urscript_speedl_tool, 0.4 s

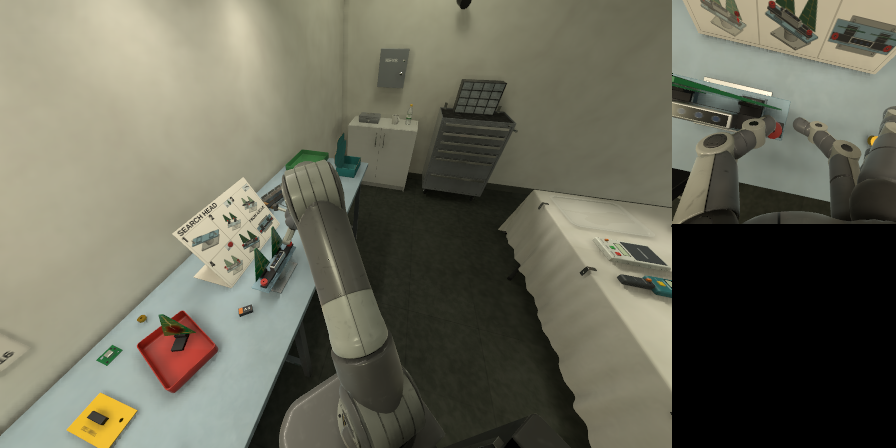R -208 675 705, -42 91 5, 11 0 99, 23, tips 0 -23 174, 30 125 157, 0 23 178, -30 125 157. Camera 794, 0 65 76, 100 0 0

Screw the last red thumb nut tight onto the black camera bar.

speedl(in_tool([-0.012, -0.029, -0.006, 0.00, 0.00, -0.01]), a=5)
rq_move(196)
set_thumb([0.000, 0.000, 0.001])
set_index([0.000, 0.000, 0.000])
set_middle([0.000, 0.000, 0.000])
set_ring([0.000, 0.000, 0.000])
